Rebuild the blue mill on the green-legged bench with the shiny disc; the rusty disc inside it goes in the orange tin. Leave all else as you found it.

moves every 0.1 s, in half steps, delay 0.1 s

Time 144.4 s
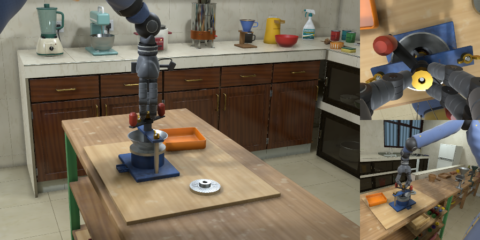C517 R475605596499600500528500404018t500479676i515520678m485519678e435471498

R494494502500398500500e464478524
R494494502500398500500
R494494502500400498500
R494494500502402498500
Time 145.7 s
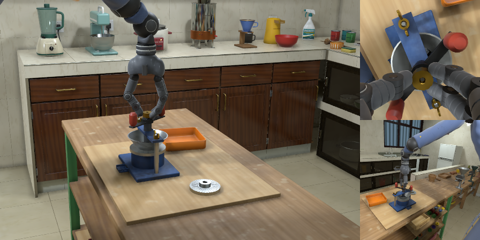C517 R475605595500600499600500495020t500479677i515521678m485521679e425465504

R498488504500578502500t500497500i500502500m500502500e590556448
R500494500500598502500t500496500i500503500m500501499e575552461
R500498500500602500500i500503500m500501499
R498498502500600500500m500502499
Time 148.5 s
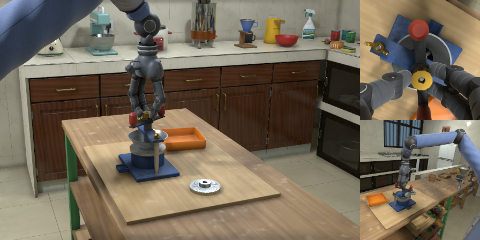C517 R476605595500600500425500566020t500478678i515521679m485521679e462497487

R498496502500406498500t500506497i500496498m500495497
R498496502500404498500t500512496i500494497m500491497
R498496504500402498500t500515495i500491497m500488497e481480509
R498496504500402498500
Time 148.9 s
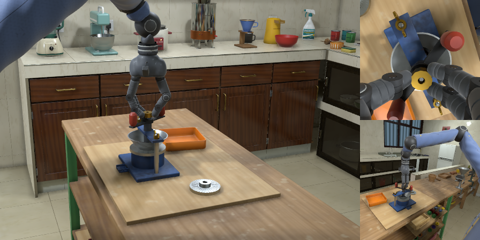C517 R476605595500600500400500500019t500479677i515519678m485520678e458492488

R496494504500404498500e479476509
R496494504500402500500i500492497
R494496504500402498500e477478508
R494496504500404498500
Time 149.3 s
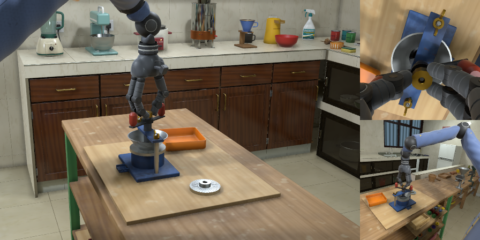C517 R476605595500600500427500431018t500479677i515519678m485520678e453486490

R494494502500404498500e477476508
R494494502500402500500
R492494501500402500500
R492494501502404498500e473476510
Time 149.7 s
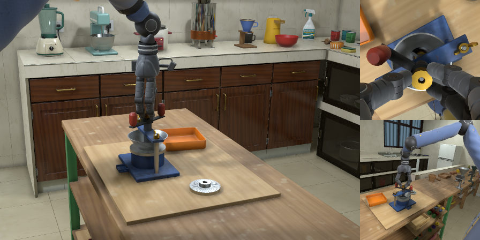C517 R476605596500600500503500400018t500479677i515519678m485520679e446479493

R492494499502404498500e469474512
R492494499500402498500
R494496500500404498500
R494494500500408500500
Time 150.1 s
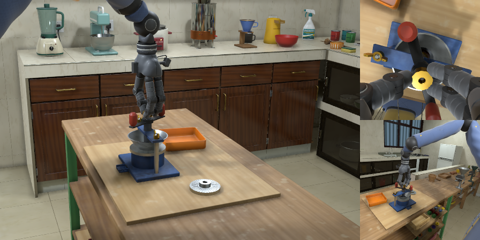C517 R475604596500600500564500423018t500479677i515519678m485521679e440474495

R496488498500446500500
R498478500500482500500e502502494
R504464502500498500500t500511496i500493498m500489496e515510489
R516454507t500509497i500495499m500491497e521516489
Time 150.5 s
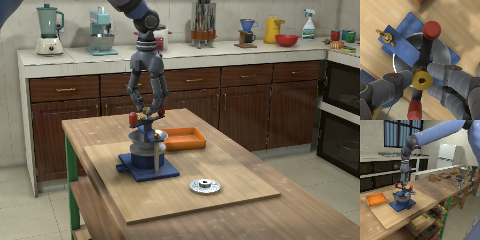C517 R475600595500600500586501449018t500479677i515519678m485521679e437472494

R539454519e538532505
R564464531t500511496i500494498m500490496e550548524
R582490538t500512496i500492497m500489496e545546547
R585514540t500513495m500488496
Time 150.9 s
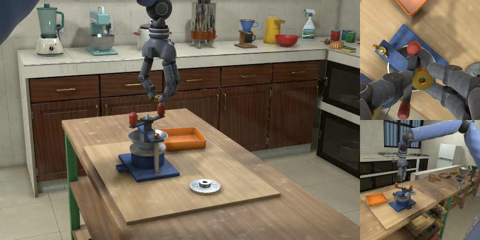C517 R489593601499600501586501448018t500479677i515519678m485521679e446480498

R578536538i500492497
R568556531e547558551
R556576524e559574538
R545588519e554572530
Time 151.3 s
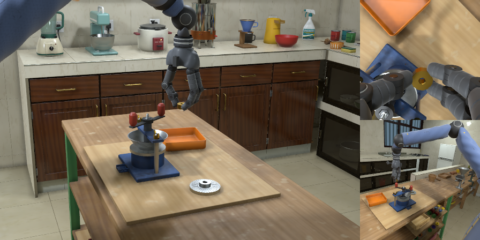C517 R505606608498600500586501448018t500480677i515519678m485521679e455491509

R531594514e546566527
R521596512
R513600509
R508600507e545572511
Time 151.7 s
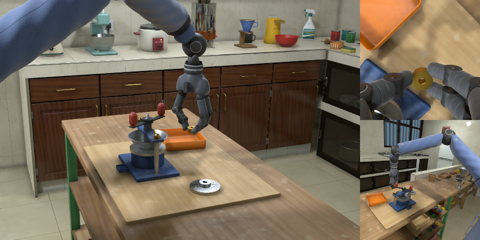C517 R510625611499600500586501448018t500480677i515519678m485521679e461501513

R504590502500500498500e548578503
R500578500e538566503
R498556500t500511496i500494498m500489496e524544506
R496530504t500510496m500490496
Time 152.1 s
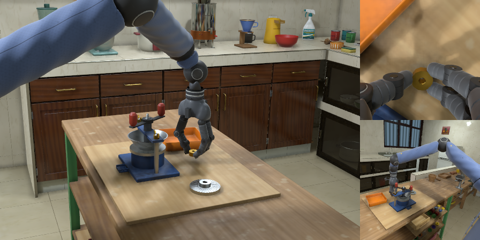C517 R512645611499600500586501449018t500479677i515519678m485521679e471517515

R494512502t500511496m500489496
Rt500512495i500492497
Rm500488496
hold
Rt500509497i500494498m500491498
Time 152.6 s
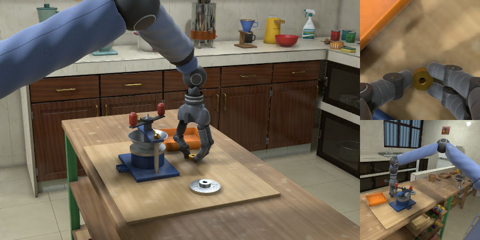C517 R512647611500600500586500449018t500480676i515519678m485521678e472518515

Rt500503499i500498499m500497499
R498498500t500499500i500501500m500501500
Rt500498500i500502500m500502500
R498494500t500497500i500503500m500504500
R496476502t500496500i500504500m500505500
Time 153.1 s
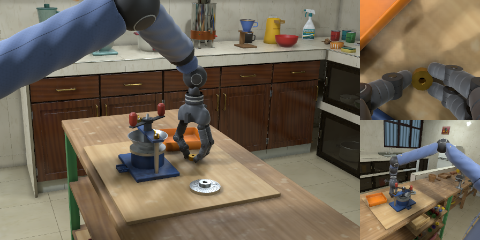C517 R512647611499600500586501449021t500478677i515521678m485522678e472518515

R496452502500506500500t500488500i500512500m500512500
R496434500500534500500t500490500i500510500m500508500
R496428500500564500500t500493500
R496424500500580500500
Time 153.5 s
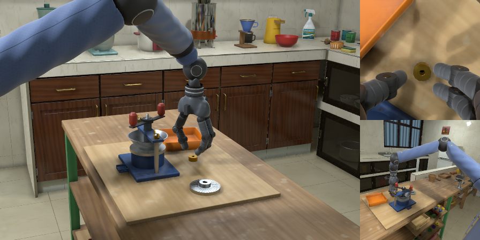C517 R511636611500600501575501434042t500467677i515531678m485532678e470514512

R494428498500584500500
R490428497500586502500
R486428497500586502500
R482430495498586502500e492488495
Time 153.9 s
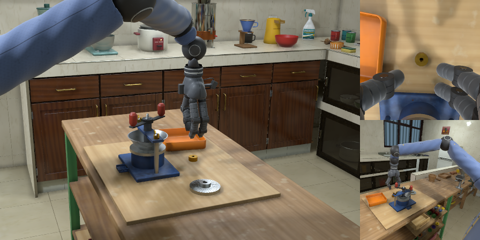C517 R510620611500600501519501402044t500466677i515532678m485532678e470512507

R480432495498584502500e478466500
R476434494498582500500e478464498
R471434490500582500500e483470491
R467440486500582502500e479468486
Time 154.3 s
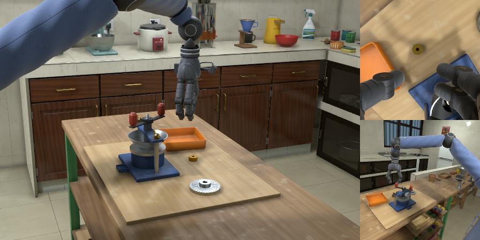C517 R507607609500600501463501407044t500466677i515532678m485532678e466506506

R463444485500580502500e485474485
R455450483500582502500e496488478
R447458480500584502500
R445468478498582502500e500496472
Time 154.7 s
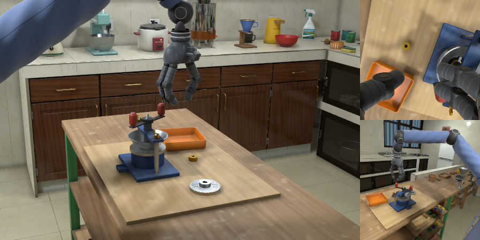C517 R497594605500600501411501454044t500466677i515532678m485532678e463500498

R443478478498576502500e490480475
R441488478500574502500e494488472
R443498478500572502500e500498470
R445508478500572502500e492490473
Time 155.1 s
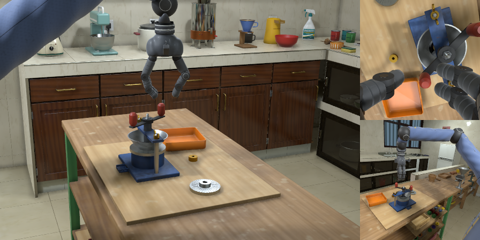C517 R485590599501600500401501512044t500466677i515532678m485532678e461496491

R451516481500568502500e483478479
R459524485500564502500e477470484
R475516490500542502500e482478493
R488506497e494494496
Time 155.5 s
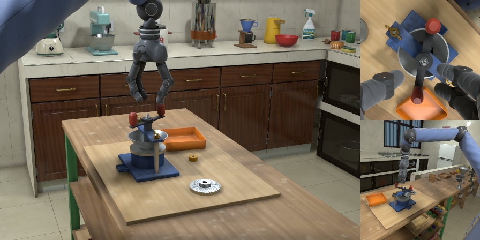C517 R477594595501600500416501555044t500466677i515532678m485532678e457491487

hold
R498498500500500500500
hold
Rt500503500i500497500m500497500
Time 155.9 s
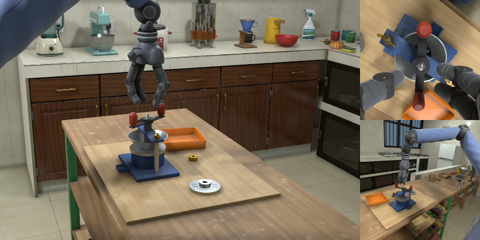C517 R476595595500600500420501561044t500466677i515532678m485532678e456490487

R496508502t500506500i500495500m500495500
R498524502i500495500m500495500
R498538502t500506500i500495500m500495500
R498544502t500506500i500495500m500495500
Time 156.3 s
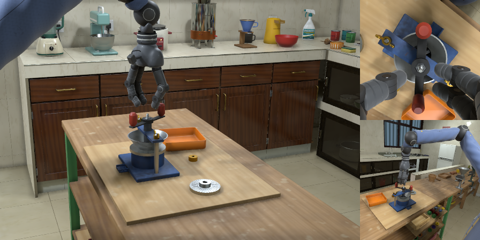C517 R476599595500600500420500560034t500472677i515528678m485528678e459493487

R498538502t500505500i500495500m500495500
R496526500500500500500t500505500i500495500m500495500
R496510500t500505500i500495500m500495500
Rt500505500i500495500m500495500
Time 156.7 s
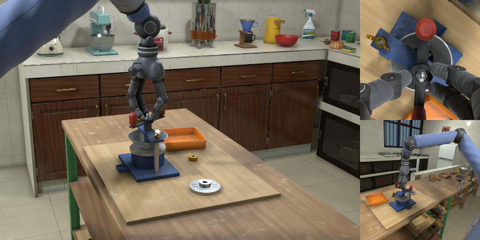C517 R476607595500600499420500560022t500478677i515522678m485522678e461496487

Rt500500499i500495500m500495500
Rt500499500i500495500m500494500
Ri500495500m500494500
R498500502i500499500m500494500
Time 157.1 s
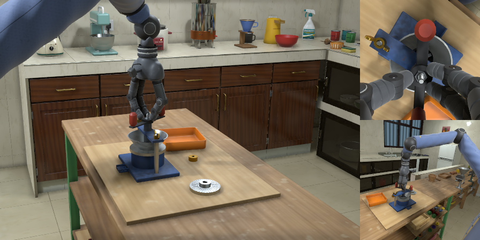C517 R476607595500600500420500560017t500478677i515518678m485518679e461496487

Rt500506498i500496498m500495498
Rt500514495i500491496m500490495
Rt500520492i500485494m500485493
hold
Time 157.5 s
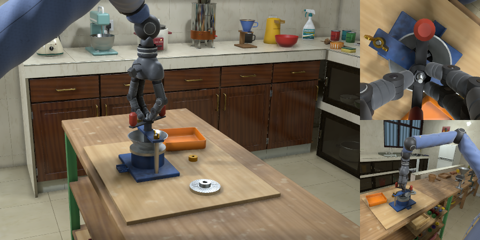C517 R475607595500600500420500560011t500483675i515516678m485516679e461496488

Rt500515493
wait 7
R498492500
R498480500
R496460500e484480499
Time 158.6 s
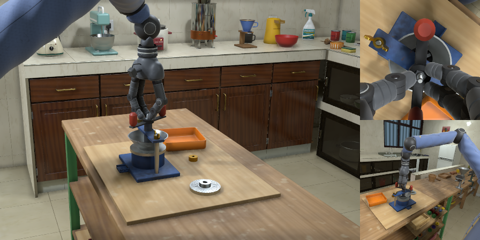C517 R476606595500600500420500560011t500483675i515516678m485517678e461496487

R498442500e478472500
R512446497500504500500e484480499
R533466490500508500500t500514493i500487494m500486494
R561492482498514500500
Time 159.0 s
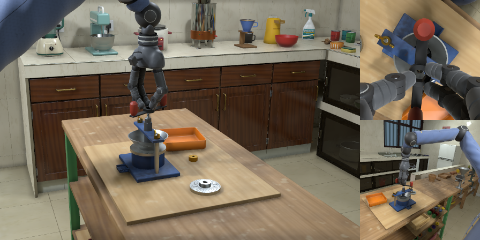C517 R478596594500600500422500562011t500483675i515516678m485516678e457491486

R584514476498520500500t500515493i500486494
R592530474500522500500t500516493
R590538474500522498500e528536498
R586548474500522498500e528538502
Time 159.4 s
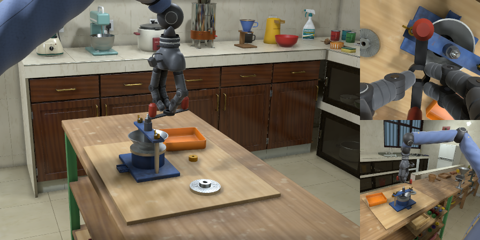C517 R494600590499600499430500571011t500482675i515516678m485516678e461496485

R582558476500522498500e532546502
R576570475500522498500e538554505
R566578479500522498500e538558505
R553588486500522498500e538562505
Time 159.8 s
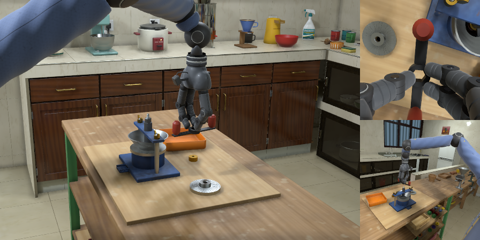C517 R515615584498600500445500583011t500482675i515516678m485516678e469508486

R541594489500522498500e538566507
R527594492500522498500e536566505
R512586497500518498500e532560502
R502564498500512498500e524546502
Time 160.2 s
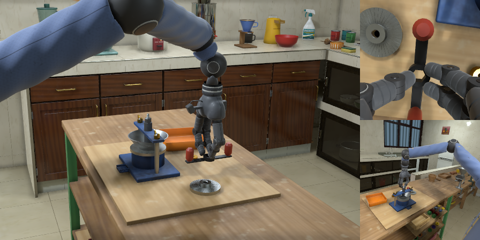C517 R524636581498600499459500591011t500482675i515516678m485516678e477521487

R498538500
R496516502
R496504502500500498500
hold
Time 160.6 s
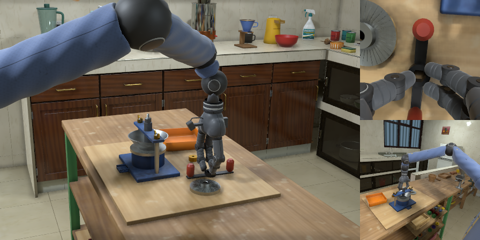C517 R524644581499600500463500593011t500482675i515516678m485516678e478524487

hold
Rt500515494i500488495m500487495
Rt500508497i500494497m500494497
R496496500t500498500i500503499m500503499
R496492500t500493501i500508500m500508500
